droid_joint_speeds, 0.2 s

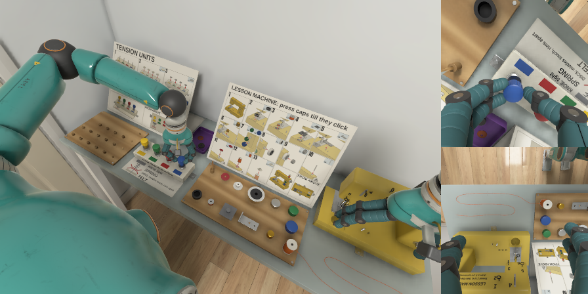R joints -54 104 91 105 -71 102 112, 355 -467 245, 0 0 -100, 0 100 0, 126, tips 0 -75 146, 12 74 147, -12 74 147. L joints 114 52 -88 111 -84 76 -155, 434 67 72, 0 0 -100, -53 85 0, 19, tips 0 19 145, 12 -16 146, -12 -18 147. Torso joints 422. Base. Camera 78 -225 656, 61 25 -75, 44 -90 6

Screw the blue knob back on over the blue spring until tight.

[0.00, -0.01, 0.01, 0.00, 0.00, 0.01, 0.00, 0.00, 0.000, 0.000, 0.000, 0.000, 0.000, 0.000, 0.000, 0.000, 0.000, 0.11, 0.00, -0.12, 0.00, 0.05, -0.09, 1.58, 0.81, 0.000, 0.013, 0.000, 0.000, -0.013, 0.001, 0.000, -0.013, 0.001, -0.001, 0.000, 0.000, 0.00]
